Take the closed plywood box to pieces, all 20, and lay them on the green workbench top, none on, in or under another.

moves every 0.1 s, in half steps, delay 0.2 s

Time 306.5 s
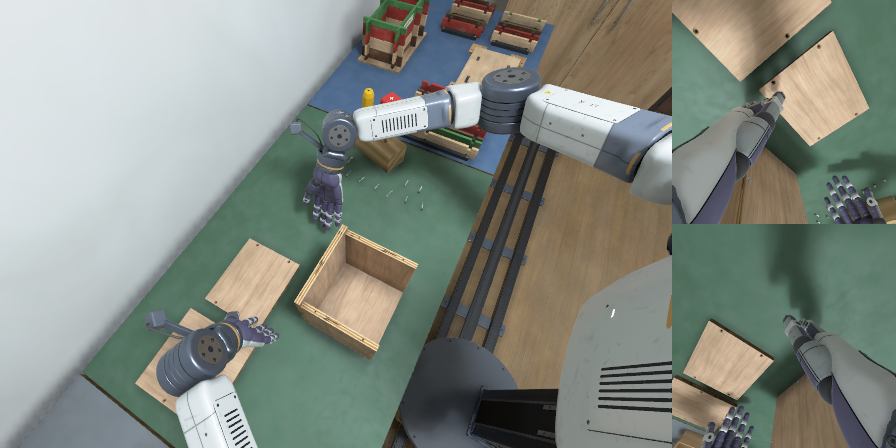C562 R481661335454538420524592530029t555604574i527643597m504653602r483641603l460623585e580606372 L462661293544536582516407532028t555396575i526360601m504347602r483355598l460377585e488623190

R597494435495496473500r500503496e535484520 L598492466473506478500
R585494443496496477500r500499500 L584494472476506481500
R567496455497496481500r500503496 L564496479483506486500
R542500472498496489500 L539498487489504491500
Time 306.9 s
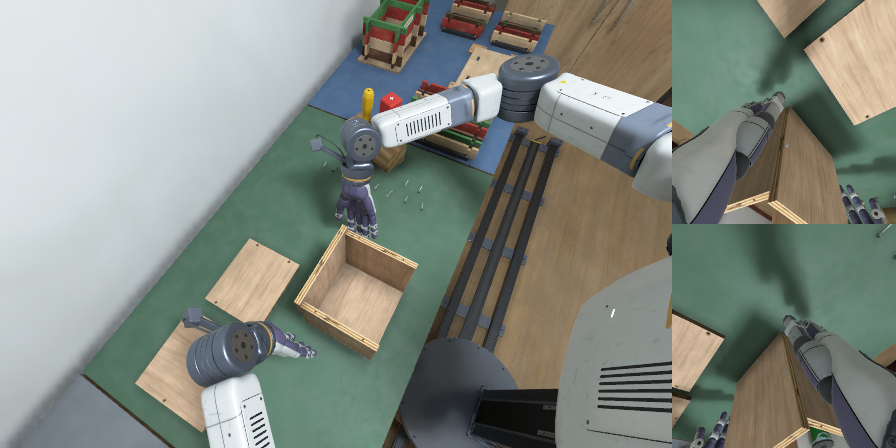C562 R500660323463544418540587528029t555604574i527643597m504653602r482642601l460623585e587604376 L481660287552543574505413548028t555396575i526360601m504347602r483355598l460377585e488622187

R518500487499498493500 L516498494
L504500499
Rr500499500
Rr500503496
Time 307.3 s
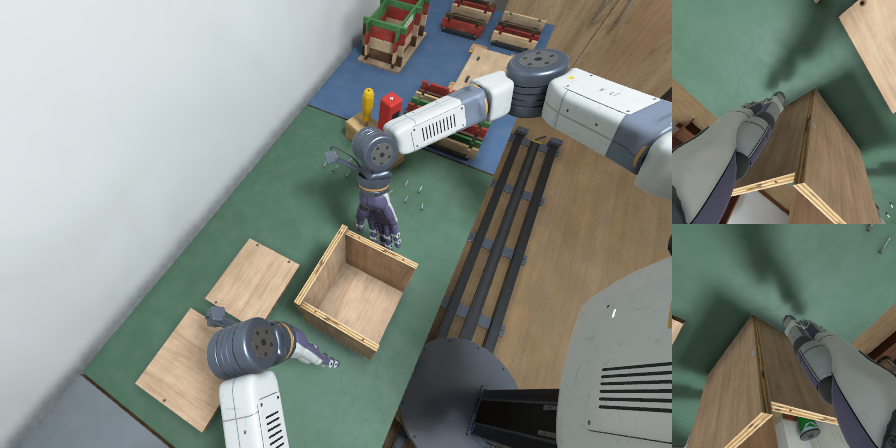C562 R507660318468546417546584528029t555604574i527643597m504653602r483642601l460623585e588603376 L488659284556545569501416554028t555396575i526359601m504347602r483355598l460377585e488623187

R499502498 L501502502
R496514493 L504514507
R491528484 L509528516
R484540472 L514538528
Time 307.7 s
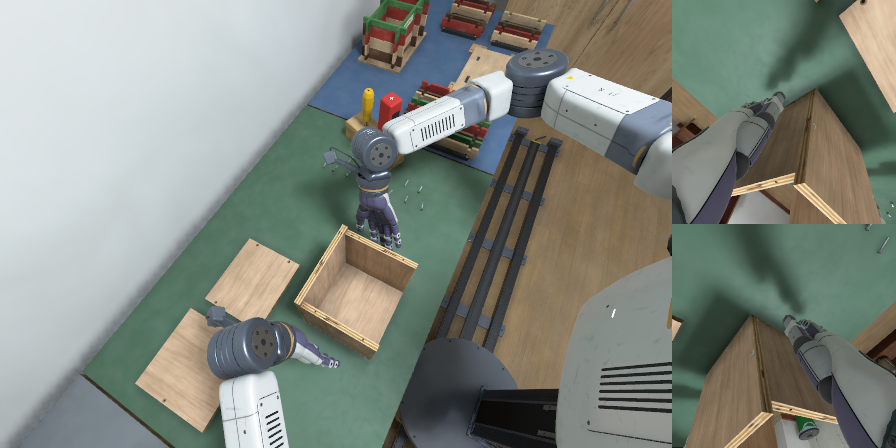C562 R507660317468545417546584528029t555604574i527643597m504653602r483642601l460623585e588604376 L488660285556545569501416554028t555396575i526359601m504347602r483355598l460377585e488623187

R478538466 L519538537i500501500
R477526461r500499500 L520526538i500497496
R480512467r499503496 L520512536
R484502472 L516502528
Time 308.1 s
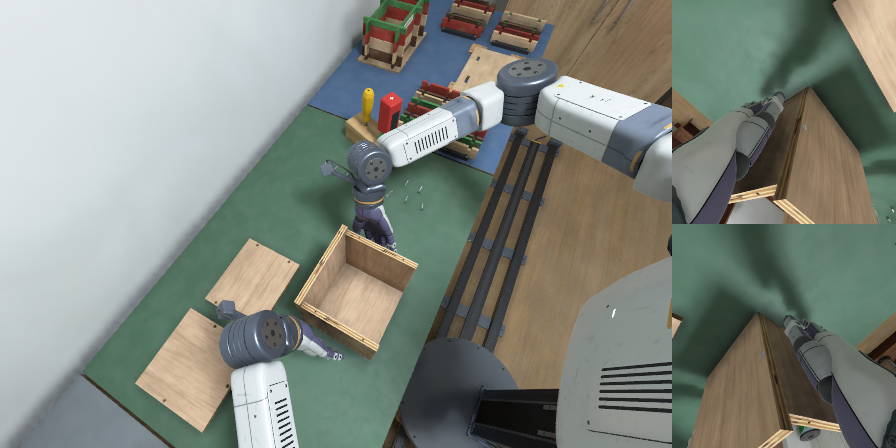C562 R504667312468545417546584528029t555604574i527643597m504653602r483642601l460623585e583608372 L491666290556545569501416554027t555396575i526361603m504347602r483355598l460377585e490626192

R489500478 L513500521i501497496
R493498485t499500500r500503496 L510498515t499499500i501498497
L512498514i501498497
R494498487498498501500t499500501r500502496 Lt501500500i501498497
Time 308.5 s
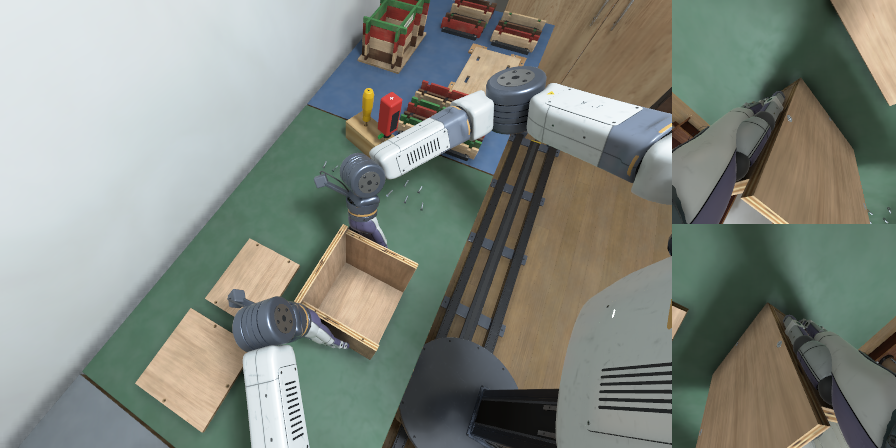C562 R501667309468546417547584528029t554604574i527643597m504653602r483643600l460623585e581609371 L493667294555546570501416555028t555396574i526358598m504347602r483355597l460377585e490627195

Rr499502496 Li501499497
R495498485r499502496 Lt502501500i501499497r499500501
R495494485500498503500t501500501r499501496 L511496509503504500500i501499497m501501501
R498488486502498506500t502499500 L511488509505502503500t501501500i501499497
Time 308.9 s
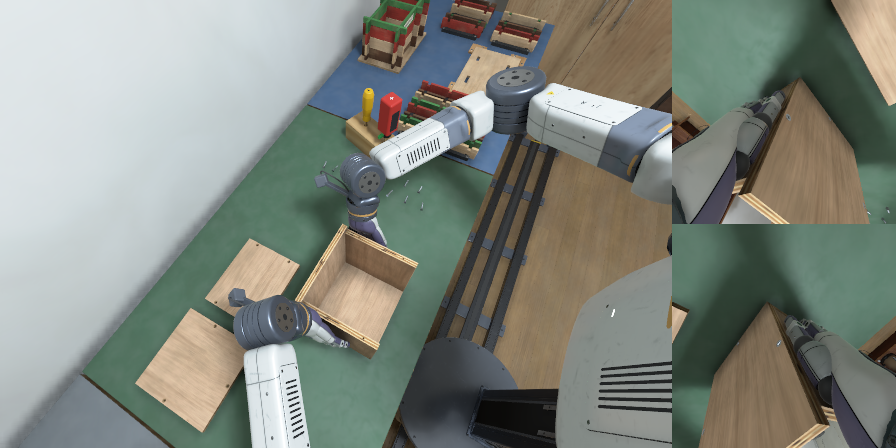C562 R501667309467546417547584528029t553605574i527643597m504653602r483645598l460623585e581609371 L493667294555546570501416555029t556396574i526357597m504347601r483355597l460377585e490627195

R498476486505496512500t502499501m500499502r500499498l500498502 L511476509509502511500t501501501i500500497m500501502l499499499
R500466484510496521500t498500501r500500501l500500499 L512464508513502518500i500499496r500501500
R501456483515498527500t495501501m500499502r500501501l500499501e514472517 L515456505517504525500t501501501i499501498r500501500l499500499
R504450480519498534500t498500501i500499501r500500502l500501499 L517452504519504534500t501501501i500501501m500501502r500500499
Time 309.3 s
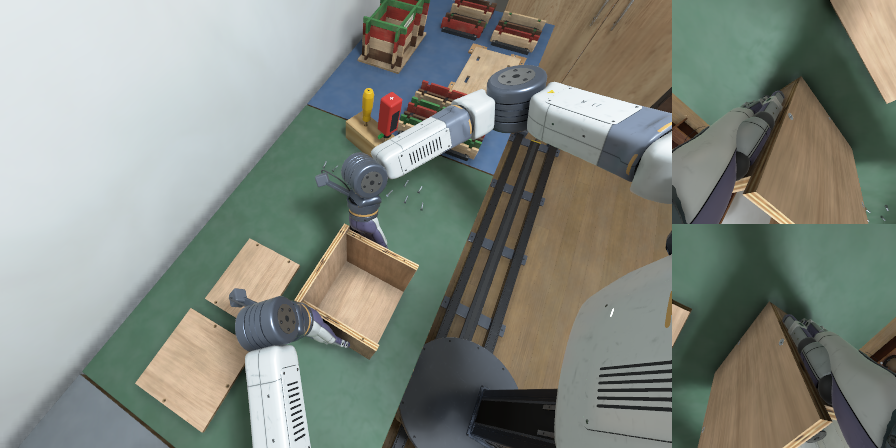C562 R501665309465546419542586531030t556604574i527644596m505654602r482645595l460622586e583607373 L493664294552546572506414551030t555396574i527356595m505346601r482354596l460376584e490627192

R507450481521496537500t503498501i500499502m500500501 L518450503521502537500m499502502r500502502l500501501
R507452481524496540500m500498502r500499501 L520452504524502540500i500501503l500501501e498486467
R509460479524496540500m499497503 L521458503524502540500i499502503m499502502r500501502l500500499
R509464479522496541500t502498501i499500500m499495505 L523464502524502540500i499501501r500501502
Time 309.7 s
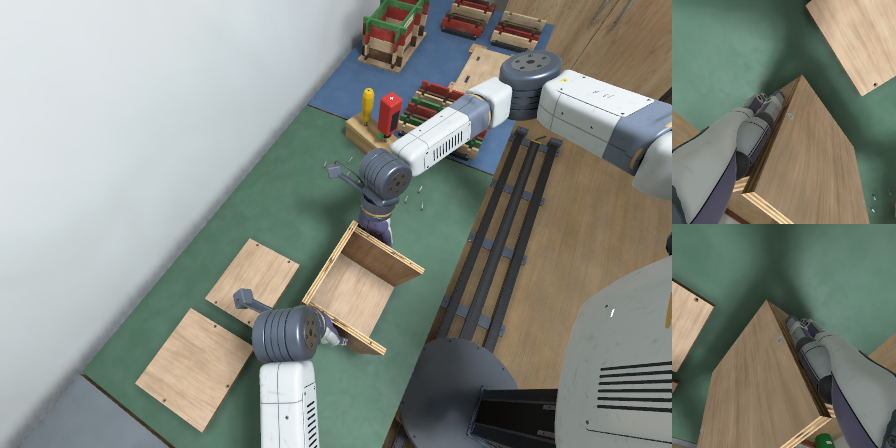C562 R502658308456548424525588541030t553605574i527644596m505654601r482646597l460623585e588602376 L494657293543547577523412542029t555396574i527357596m505346602r482355596l460377586e490625185

R510470478522496541500t502499501i500499500m498500499 L523470502523502539500i499501501r500501501
R509474477522496541500t502499501e521522500 L523476502523502539500r500501501
R510480475522498541500m498501498e523546490 L523480502522502541500i500500501l500499498
R510484475522498541500t503498501m500500498e531568484 L525486502522502541500t502501500l500499498
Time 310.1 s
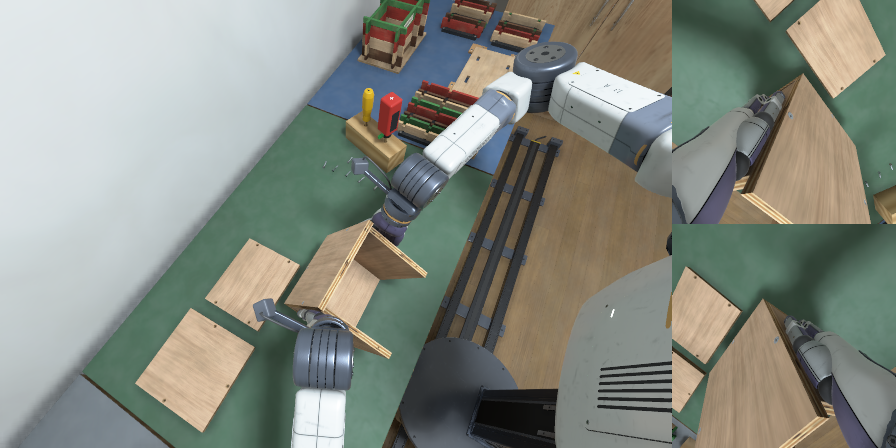C562 R504652307444546431502584554029t555604575i527643597m504652604r482645597l460623585e594603378 L496652292531545583545415529029t555396574i526357597m504346602r482355597l460378586e492624178

R512490477524496540500t504498501i500499501m500500498e537580476 L525490502524504540500i500501502l500499497e530530477
R512496477524496540500m500500497e542586469 L527498503524504540500i500500501l500499497e550552478
R512504477524496540500i500499502e547588462 L525502502524502540500l499498496e570568477
R510510475522498541500m501498499e553590454 L525508502522502541500i500499499l499498495e584576478
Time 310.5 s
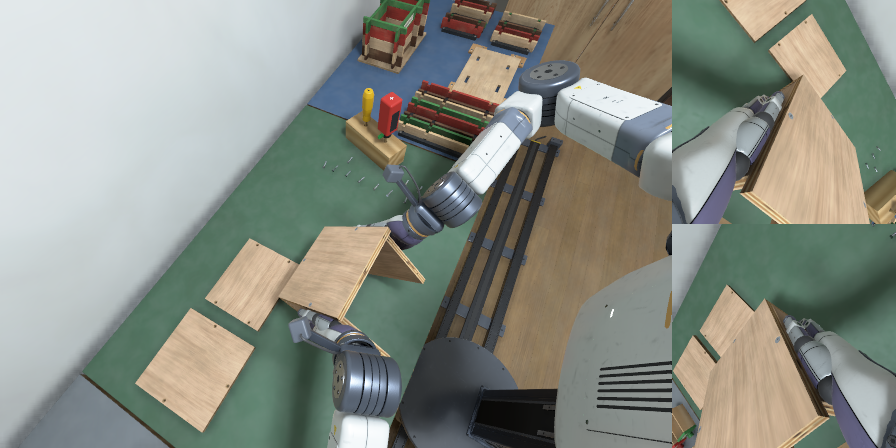C562 R506651306433540437482574565029t556604574i527643597m503653603r482645597l460623585e603616375 L498650291521539590565426517029t554396574i527357597m504346602r482355597l460377586e498629171

R510514475525498542500t503498501i500499501m501501498e559590446 L525514502524502543500l499497494e590570476
R512518477525498542500i500500501m501501501e566588438 L525518502524502543500i501500500l499497494e597564475
R512524477525498542500e572584430 L525524502524502543500i500499499m500502502r501502502e611564476
R512532477525498542500e577582421 L524530500521500543500l500499499e623564481
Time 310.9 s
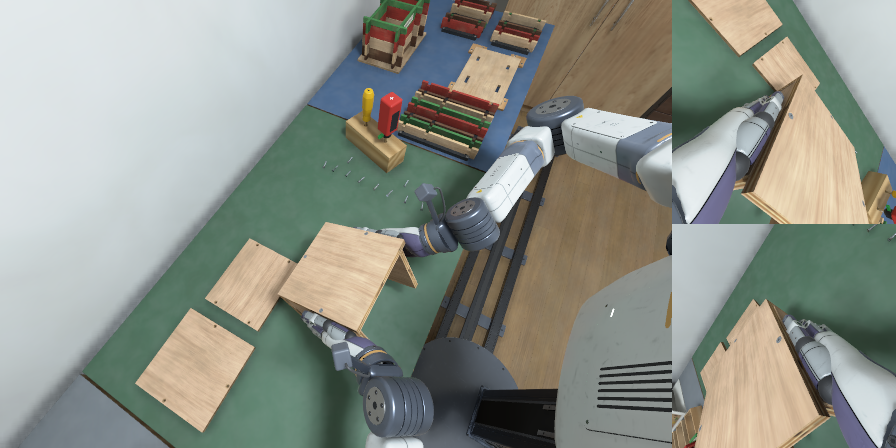C562 R509653304424530442465557575029t555604574i526644596m504653600r482645597l460623585e616631367 L500653289512530595582443508030t554395574i527355596m504346602r482355597l460376584e514641164

R510534478524498537500e573572416 L523534502520500541500m501502502e621554488
R509532479520498533500i501497503e566562417 L521532503517500535500l500501500e618546499
R504528480517498525500m500499501e550548426 L518528506514502528500r501502503l500501501e604536508
R503524482513498518500t504497502i501498502m500499502e536538437 L517524507509502519500l500502502e585530513
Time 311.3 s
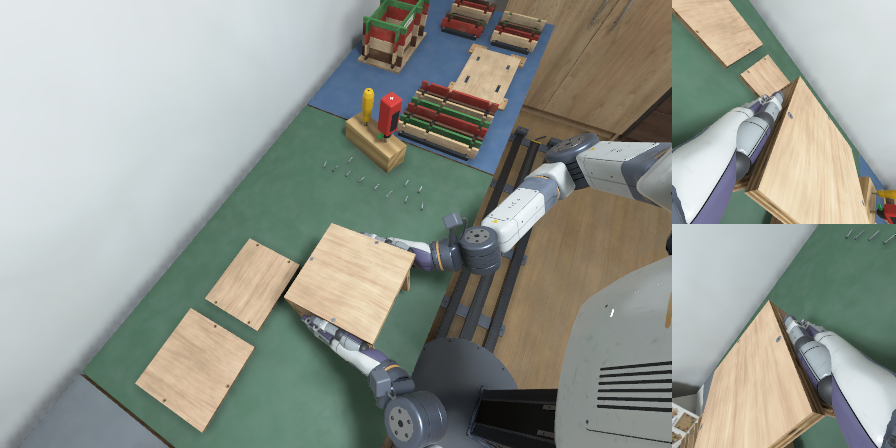C562 R511659303418518445453535581030t555604574i526644596m504654601r482645597l460623585e631644353 L503659288506518598594465501030t554396574i527355595m503347602r482355597l460375582e536650160

R500518484509498511500i500499501r500499501e520526456 L512516508503502513500t503502501m501502502e557520514
Re506516476 L509506511501500507500e527514513
Rm499500500 Lt502501501r499501501e505508512
Rm499499501 Lt504502501m500502503
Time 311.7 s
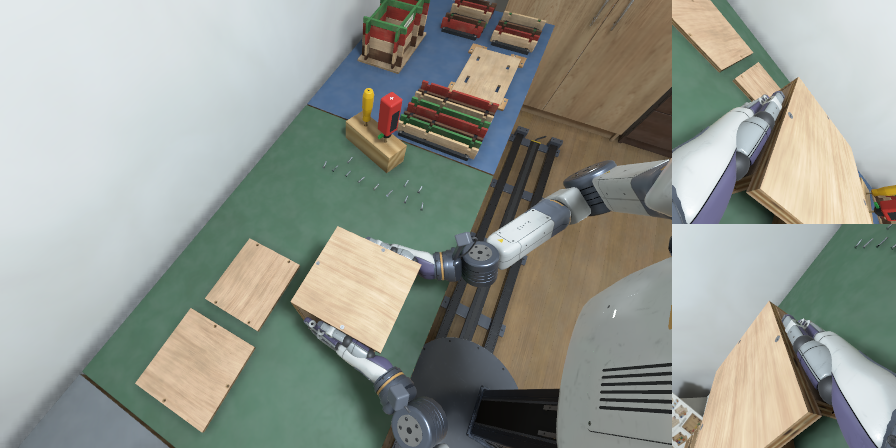C562 R513663302417512446450524583031t557603574i528644596m505654602r482645597l460623585e637648344 L504663287504512599597475499030t555396574i527355595m505347602r483355598l460377585e548653160

Rr500499501 L506498513t502501501
Rm500499501 Lt502502501m500502502
R496500493m500500499 L505498509m500502502
R503500503i499499501m500499500r500499502e509500492 L499500498e500498497
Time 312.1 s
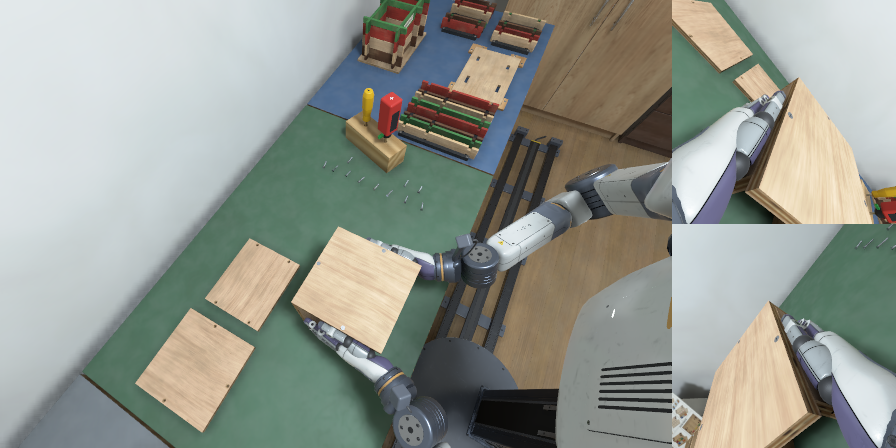C562 R512663302417512446450524583031t558603574i527644597m504654602r482645597l460623585e637648344 L504663287503512599597475500031t557396574i527355595m505347602r483355597l460377585e548654160

R513496521t501499502m500498501e528494492 L491494481t501501501e503490485
R525486544503498497500m500499501r500500501e544482502 L478486459497502500500t502501500e493476464
R529470567509498492500t498502500m500501500r500500499e542460533 L466476445495500494500t500499500m499499499r500500499e460458445
R520452578515496484500t497502499i500501499m500501500e520438570 L463466448493502482500t499499499r500499499e419440440
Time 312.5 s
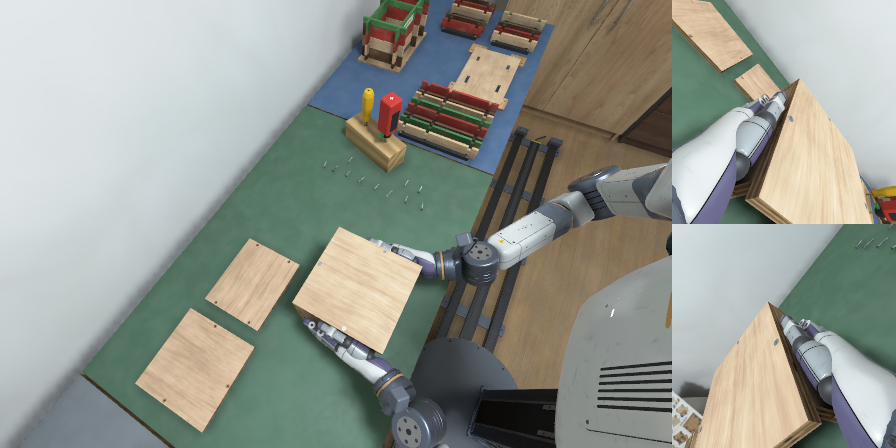C562 R515662306417513445449524583031t559602576i527643598m504652602r483644598l460623585e642647343 L503662284504512599597475499031t557398575i527355595m505348604r482356598l460377585e549652158

R504438578523492478500e487416604 L465462459490502469500m500498498
R494432576529490472500t500501499r500499500 L468460469487504464500m500499499
R490432572531490471500r500499500 L473462475486504462500
R492432570531490468500r500504495 L479462479486506462500
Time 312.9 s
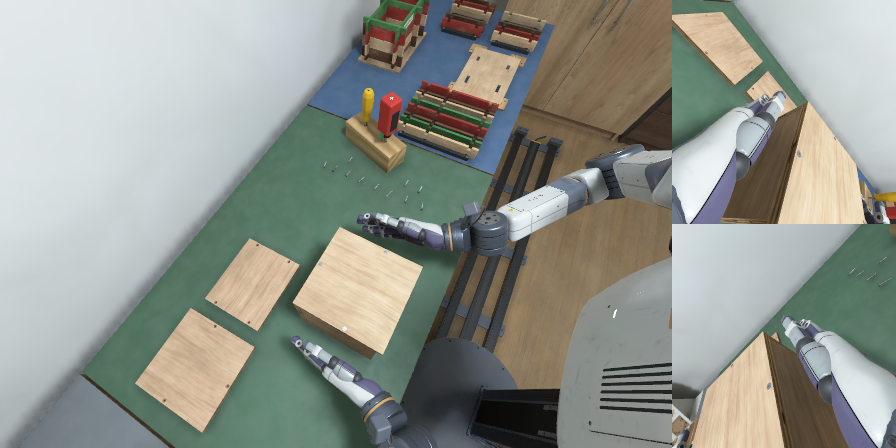C562 R517653320422530445448520583030t557603575i527644597m504653602r483641602l460623585e642633360 L496656275508517598592460500031t556397574i527355595m504346602r482355597l460377585e532640148

R492432567531490468500 L480460477486506459500
R494432566529490470500t498501500 L480458477486506459500
R491432566531490471500 L479452476487504461500
R491432566531490471500r499503496 L479448476486504462500
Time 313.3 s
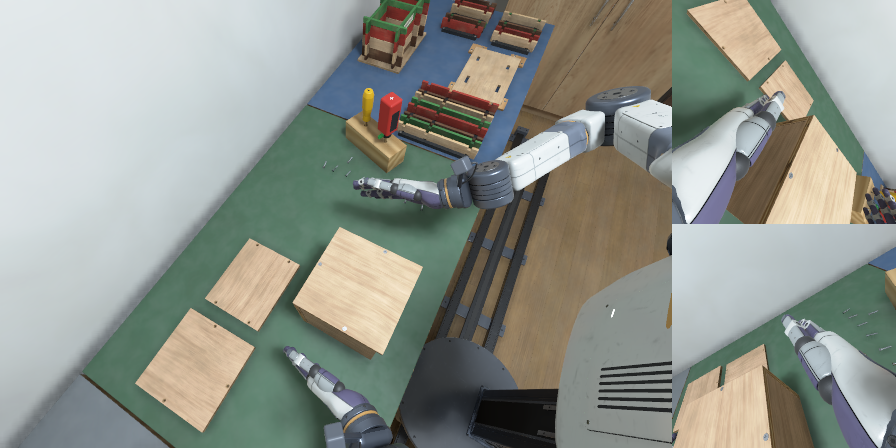C562 R516641333434556449447513584030t557603574i527644597m504653602r483642601l460623585e634614375 L493648271516523596578438502031t556397574i527355595m504346602r482355597l460377585e515624144

R491434569531490471500t501500500r500499500 L482444476486504462500
R493438572529490470500r499503496 L482442476487506461500
R500446579529488470500t499500500 L483442475487504461500
R506458590529488470500 L482442476489504462500
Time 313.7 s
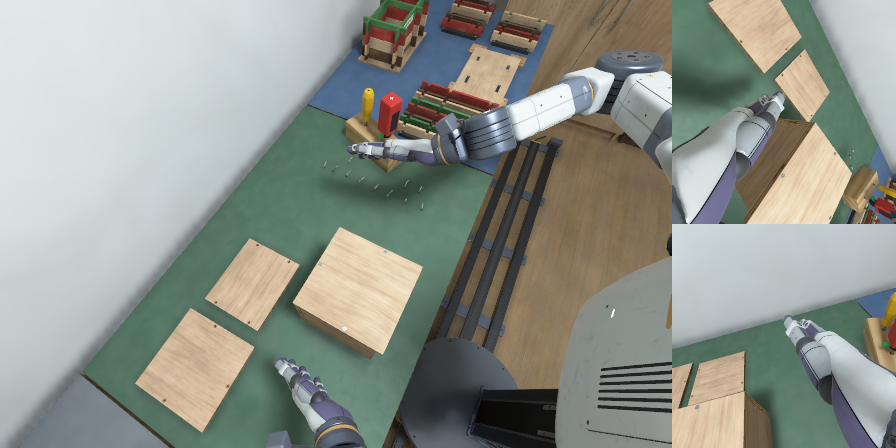C562 R515629347450576459443507582030t557604574i527644597m504653602r483640603l460623585e629603380 L489639266525526593560421506031t556397574i527355595m504346602r482355597l460377585e507610142

R514472602531490471500t499500500 L487448479490504467500
R520488612529492472500r500503496e508468506 L490462485492504472500
R525500615526492475500e514468504 L495476491496504483500
R529508620524492476500 L497488497498502491500
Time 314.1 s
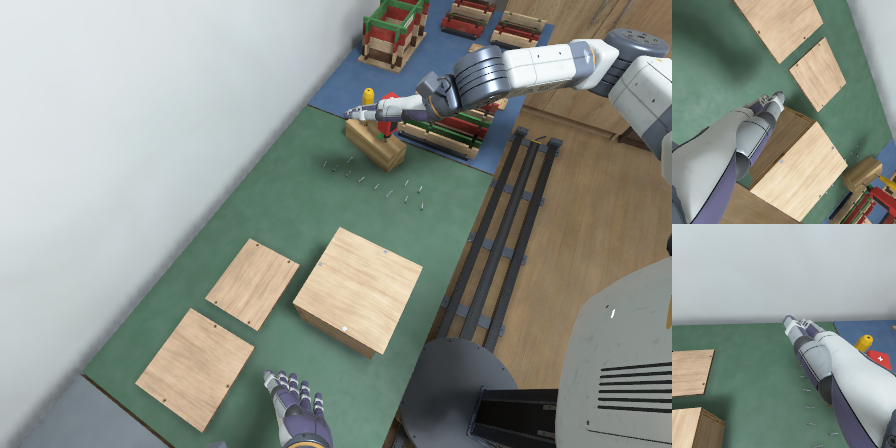C562 R518624365468591472439503579030t555604574i527644597m504653602r482642601l460623585e627596382 L487629262532527591542410511031t556397574i527355595m504346602r482355597l460377585e504603142

R530510617524492476500
R532510617524492476500
R531510616524492476500
R530512611523492478500
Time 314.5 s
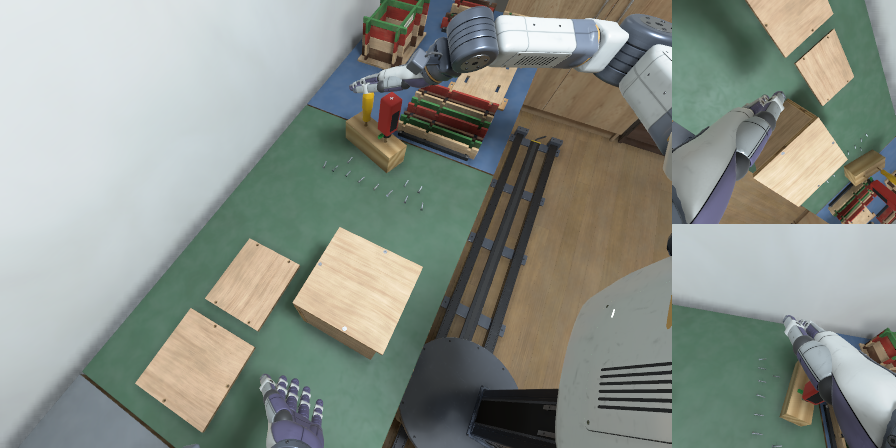C562 R524626388485598485435501576030t555604574i527644597m504653602r483642601l460623585e630593382 L486627261534526590539409512031t556397574i527355595m504346602r482355597l460377585e503603142

R527512598523494480500
R520508575517496486500
R513504549512496490500
R505502525
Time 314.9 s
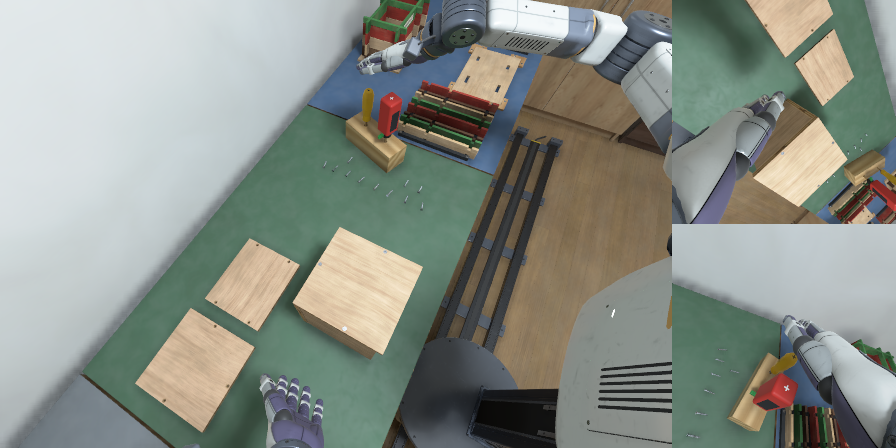C562 R530628408498600498432500573030t555604574i527644597m504653602r483642601l460623585e630592382 L486627261534526590539409512031t556397574i527355595m504346602r482355597l460377585e503603142

hold
hold
hold
Rt503499501i500499502r500504495
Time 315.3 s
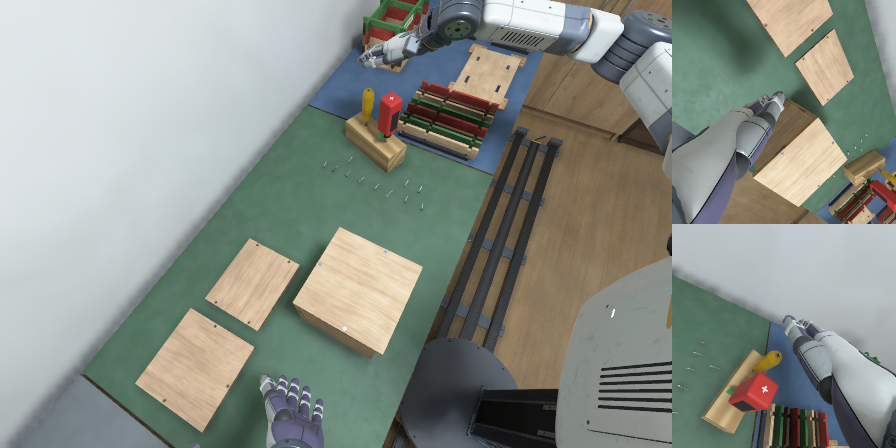C562 R530628411500600500431500573030t555604574i527644597m504653602r483642601l460623585e629592382 L486627261534526590539409512031t556397574i527355595m504346602r482355597l460377585e503603142

Rt518484510i498491510m500495505r500503496
Rt522456528i496478520m500483514r501496504l501497503
Rt502427543i495470522m500467520r503481515l505493508
Rt460412540m500467516r504474517l508487513
Rt445431523i498483508m500472508r503474512l509487512
